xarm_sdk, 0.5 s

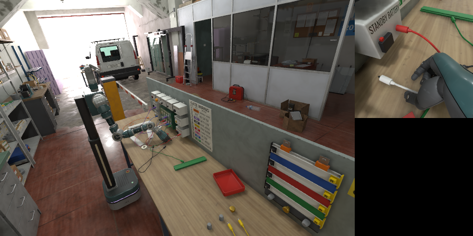R 539 -469 875, 58 6 -81, 5 -100 -4, 15, tips 15 26 124, 15 68 125, 7 43 74, -10 40 66, -22 40 58. Base. Camera 12 -1770 1763, 39 81 -44, 87 -48 -11
arm.set_servo_cartesian([539.2, -468.5, 874.6, -176.9, -35.8, 1.0])
arm.set_gripper_position(131)
arm.move_thumb(15.0, 25.7, 124.1)
arm.move_index(14.9, 67.5, 124.5)
arm.move_middle(6.6, 43.5, 73.6)
arm.move_ring(-9.9, 40.1, 65.7)
arm.move_little(-21.7, 40.1, 57.7)
base.move(0.0, 0.0, 0.0)

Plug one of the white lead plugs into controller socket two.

arm.set_servo_cartesian([539.6, -468.8, 876.8, -176.8, -35.8, 1.0])
arm.move_thumb(15.3, 26.2, 124.3)
arm.move_index(14.4, 69.2, 125.8)
arm.move_middle(6.6, 43.5, 73.7)
arm.move_ring(-10.0, 40.4, 65.3)
arm.move_little(-20.9, 39.0, 59.5)
